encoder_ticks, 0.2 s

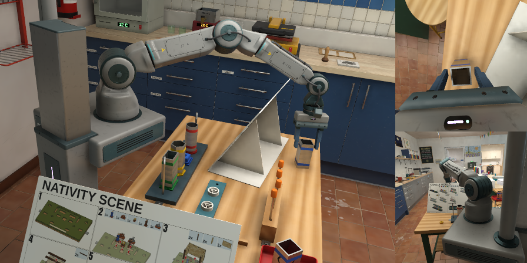R joints 35 68 -32 56 25 62 82, 481 -535 89, -11 -9 -99, -60 80 -1, 64. Torso joints 575. Base. Camera -737 -924 714, 72 52 -45, 61 -78 8
2450,2825,1681,2682,2331,2755,2986,64,575,0,0,2048

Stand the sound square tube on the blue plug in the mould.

2451,2827,1682,2683,2332,2752,2986,64,575,0,0,2048
